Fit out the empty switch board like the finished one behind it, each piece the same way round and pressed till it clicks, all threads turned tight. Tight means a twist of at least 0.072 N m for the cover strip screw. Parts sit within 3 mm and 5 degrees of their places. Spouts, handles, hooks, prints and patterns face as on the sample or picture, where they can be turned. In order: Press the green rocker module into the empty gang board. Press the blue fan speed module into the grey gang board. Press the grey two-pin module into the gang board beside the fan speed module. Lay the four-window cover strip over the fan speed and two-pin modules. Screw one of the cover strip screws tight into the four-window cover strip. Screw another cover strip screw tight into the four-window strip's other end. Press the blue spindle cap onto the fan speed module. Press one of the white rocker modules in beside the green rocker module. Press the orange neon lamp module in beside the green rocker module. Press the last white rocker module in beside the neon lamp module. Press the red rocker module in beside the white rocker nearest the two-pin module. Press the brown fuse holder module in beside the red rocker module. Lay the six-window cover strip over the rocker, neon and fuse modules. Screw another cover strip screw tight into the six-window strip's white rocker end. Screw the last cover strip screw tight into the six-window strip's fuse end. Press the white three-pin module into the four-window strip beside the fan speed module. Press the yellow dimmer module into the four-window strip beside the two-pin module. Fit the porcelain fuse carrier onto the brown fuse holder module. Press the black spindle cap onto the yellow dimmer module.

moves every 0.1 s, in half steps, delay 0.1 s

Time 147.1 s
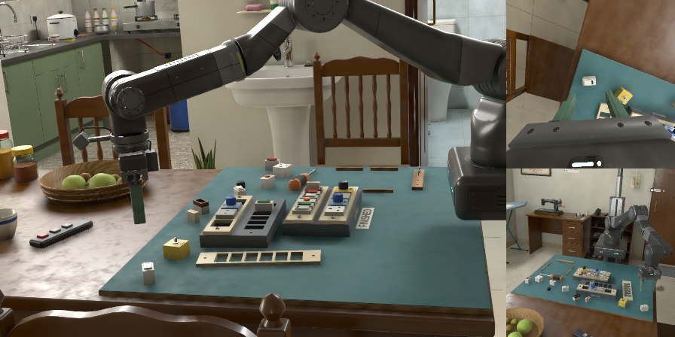C515 R443604570500600500481500598056e529512577

hold
hold
hold
hold
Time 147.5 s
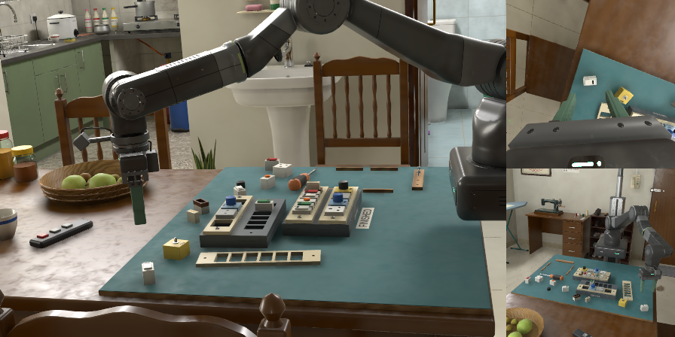C515 R443604569500600500481500598056e529512577

hold
R504504501
R504520501
R504540501
R506558500
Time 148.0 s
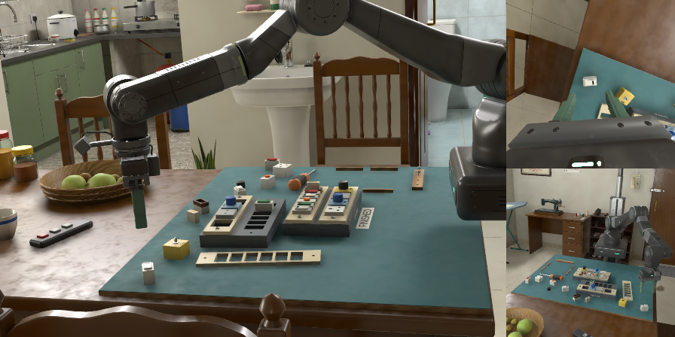C515 R443607569500600500481500598056e529513577

R507566501
R507560501
R506546502499500502500
R504526501
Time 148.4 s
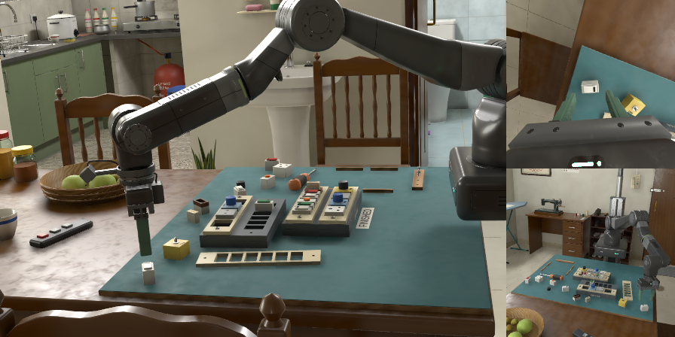C515 R444621569500600500481500598056e527520576

R502510501
R503502500
hold
hold
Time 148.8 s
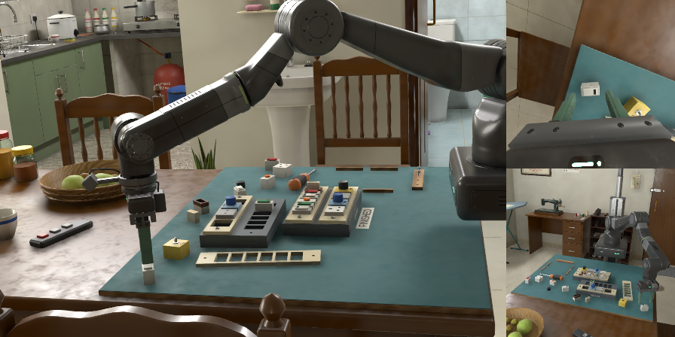C515 R444624569500600500481500598056e526522576

hold
R502510501500502500500
R502524501
R502532501500502500500
R502528501
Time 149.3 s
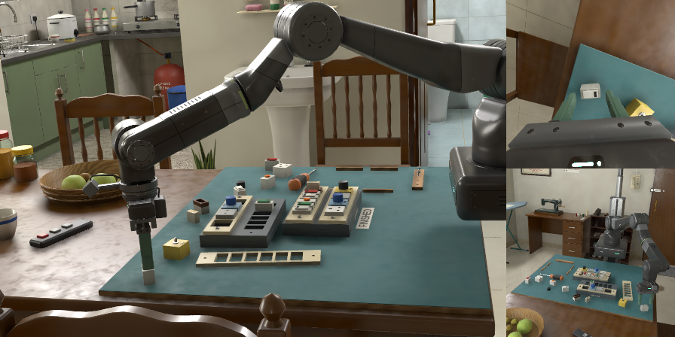C515 R444627569500600500482500598056e526524576

R504520501
R503510500
R502502501
hold
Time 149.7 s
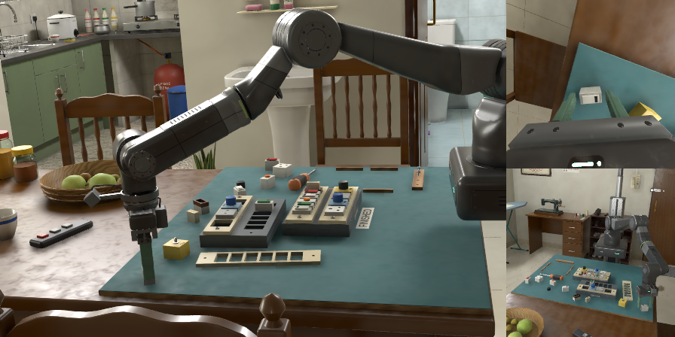C515 R444631569500600500482500598056e525527576

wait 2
R503498500500500500460
R503498500500500500460
R502498501500500500460
R502496501500500500460
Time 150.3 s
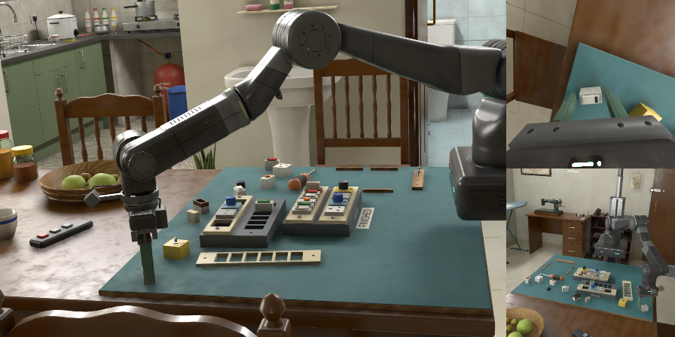C515 R444631569500600500482500598043e525527576

R503498503500500500490
R502498501500500500490
R503494503500502500490
R505488504
R514472517499512502500
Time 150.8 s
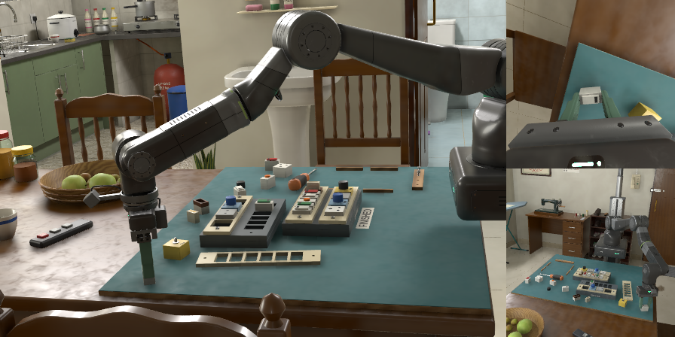C515 R444631569501600500483500598039e525527576

R529450540499526502500
R546436566500542500500
R565438587501558498500
R575454600501568498500
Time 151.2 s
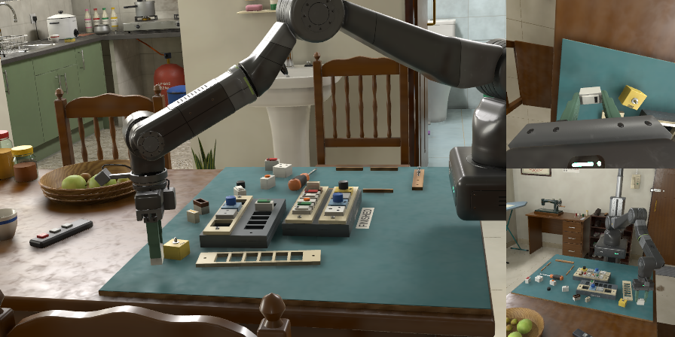C515 R450622577500600500501500600039e528513580

R577474607500572500500
R578490609500574500500
R578496609500574500500
R580498607501572498500
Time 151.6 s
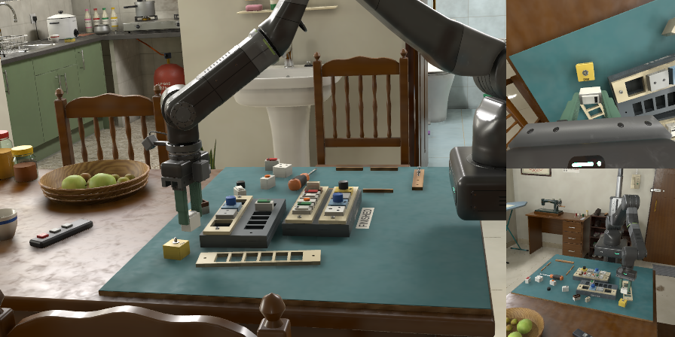C515 R465616600499600500552500586039e535496593

R580498607501572498500
R578498609500572500500
R578498609500572500500
R577498604501572498500
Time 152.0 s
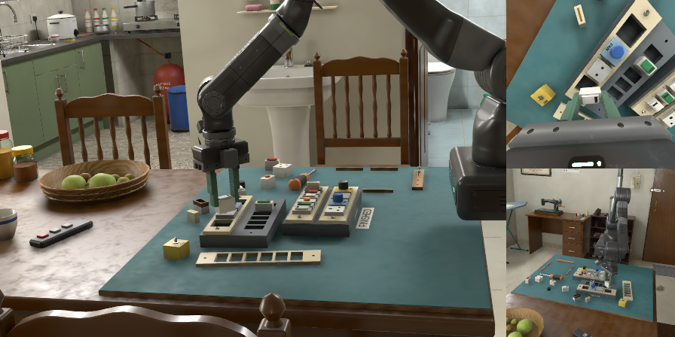C515 R482616623500600500588500547039e540487606

R575498600501570498500
R567498588500562500500
R553500571500548500500
R537508550501534498500
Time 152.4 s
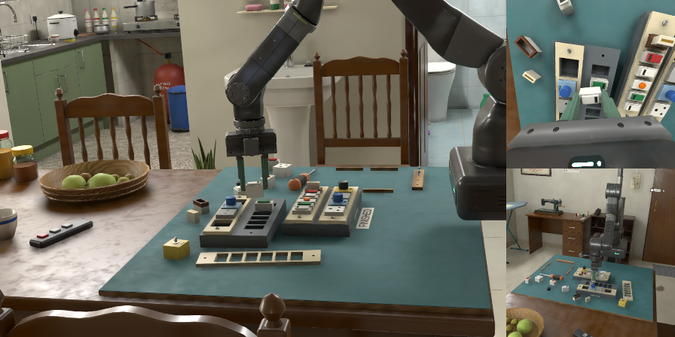C515 R497616645500600500600500497039e545482620

R519524527501518498500
R509532511500508500500
R504526501
R503514500502500501500
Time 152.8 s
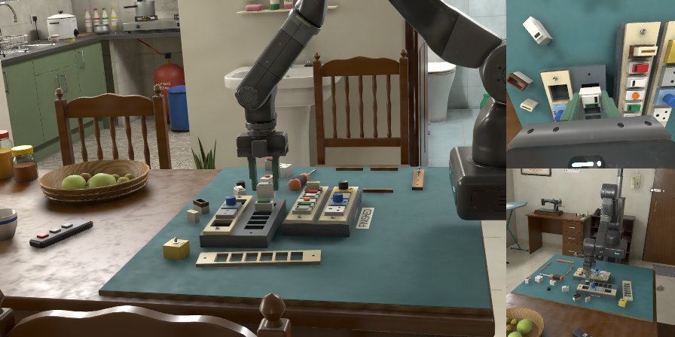C515 R502620652501600500598499480039e544484625

hold
R501500498
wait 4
R500500497
hold
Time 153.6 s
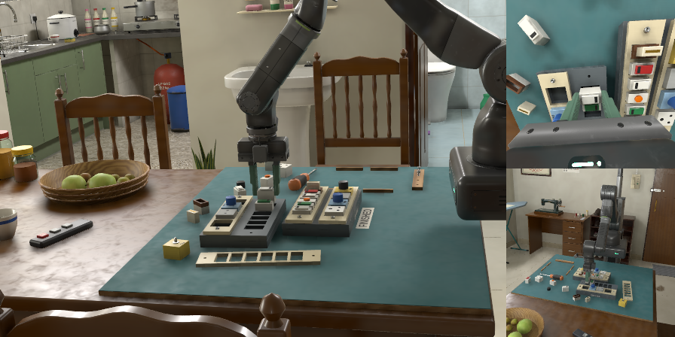C515 R502622652500600500598500480039e544485625

hold
hold
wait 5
R503502500
R504508498
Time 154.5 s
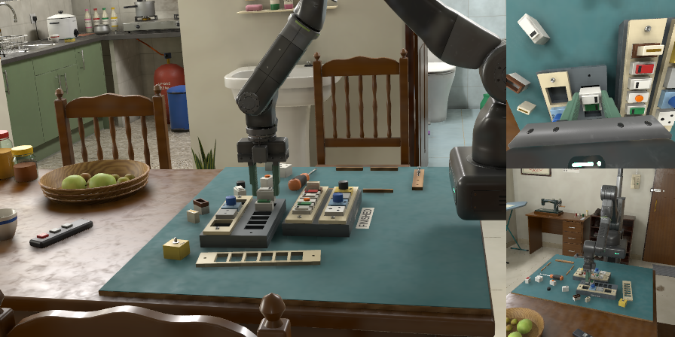C515 R502623652500600500598500480039e543485625

R501510498
R501510498
R501512498
R503516500
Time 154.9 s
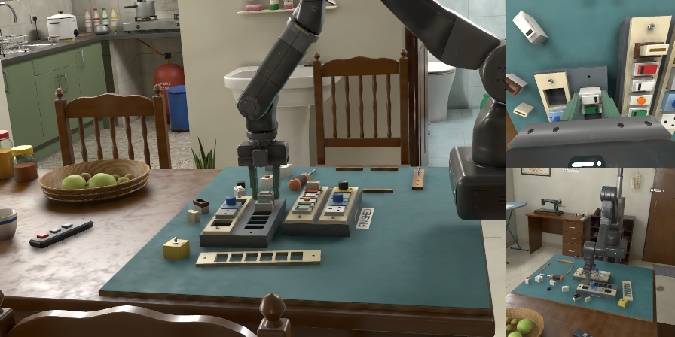C515 R502625652500600500598500480039e542487625

R501520498
R501522498
R501524498
R501524498
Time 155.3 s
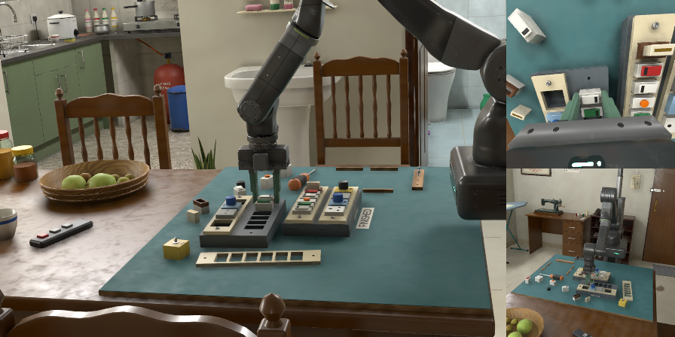C515 R502627652500600500598500480039e541489625

R501522498
hold
R501516498
R501510498
R501506498
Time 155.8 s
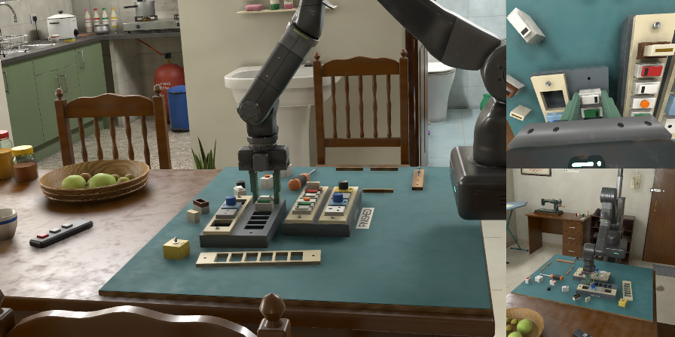C515 R502627652500600500598500480039e541489626

R501502498
hold
hold
R501502498500500500517
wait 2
